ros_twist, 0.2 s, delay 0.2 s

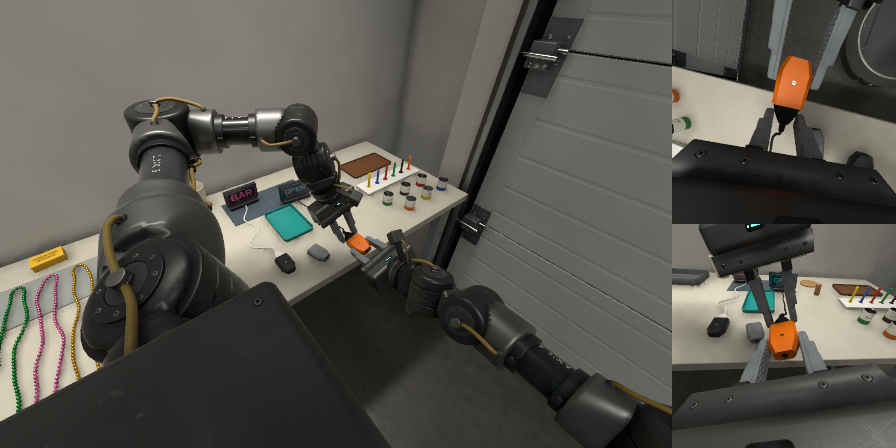R 431 399 890, 9 95 -31, 96 0 28, 39. L 430 461 892, 27 -23 -94, -96 -1 -27, 29. Camera 101 68 1372, 45 60 -66, 80 -60 0

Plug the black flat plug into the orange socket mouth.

right_twist: {linear: {x: 0.000, y: 0.002, z: 0.000}, angular: {x: -0.01, y: 0.00, z: 0.00}}
right_gripper: {position: 0.029}
left_twist: {linear: {x: 0.000, y: 0.007, z: 0.003}, angular: {x: 0.02, y: 0.01, z: 0.01}}
left_gripper: {position: 0.042}
